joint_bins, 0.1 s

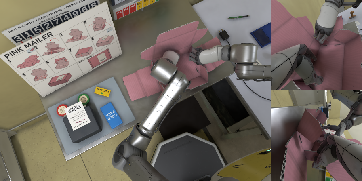R joints 23 48 -58 115 21 -27 -32, 582 -118 48, 73 9 -68, -7 100 5, 0, tips 18 42 122, 20 56 123, 7 49 68, -11 47 60. L joints 23 18 -43 111 24 -75 12, 553 13 39, 0 0 -100, -70 71 0, 40, tips 12 -13 134, 15 -92 135, 7 -47 80, -11 -43 71. Torso joints 882. Base. Camera 260 298 975, 26 -10 -96, -37 -93 0

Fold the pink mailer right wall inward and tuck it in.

128 128 128 128 128 128 128 0 128 128 128 128 128 128 128 128 128 128 128 128 129 133 131 139 134 125 125 109 128 129 128 128 128 128 128 128 128 128 128 128 128 128 128 128
